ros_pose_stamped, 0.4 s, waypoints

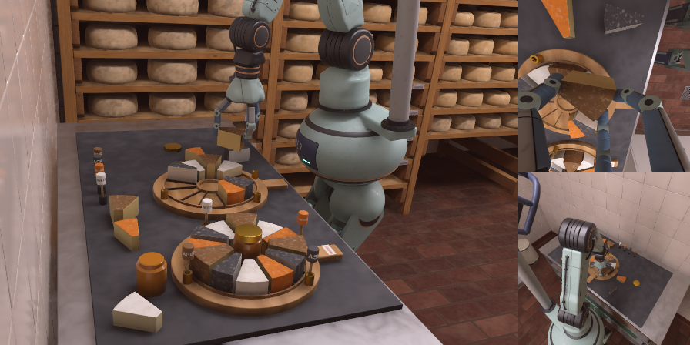R 316 125 938, 0 -2 -100, -89 46 0, 58, tips 0 -70 147, 18 10 147, -19 9 147. Base. Camera 723 1294 1359, -34 -86 -39, -94 33 8
pose: {position: {x: 0.3158, y: 0.1253, z: 0.9379}, orientation: {x: 0.521, y: -0.853, z: 0.007, w: 0.007}}
gripper: {position: 0.0584}
thumb: {thumb_x: 0.0000, thumb_y: -0.0701, thumb_z: 0.1472}
index: {index_x: 0.0180, index_y: 0.0096, index_z: 0.1466}
middle: {middle_x: -0.0188, middle_y: 0.0094, middle_z: 0.1469}
base: {forward: 0.0000, left: 0.0000, turn_left: 0.000}

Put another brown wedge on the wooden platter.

pose: {position: {x: 0.3182, y: 0.2229, z: 0.9381}, orientation: {x: 0.585, y: -0.811, z: 0.003, w: 0.005}}
gripper: {position: 0.0437}
thumb: {thumb_x: 0.0000, thumb_y: -0.0602, thumb_z: 0.1489}
index: {index_x: 0.0161, index_y: 0.0033, index_z: 0.1448}
middle: {middle_x: -0.0162, middle_y: 0.0033, middle_z: 0.1448}
base: {forward: -0.0005, left: -0.0008, turn_left: -0.001}
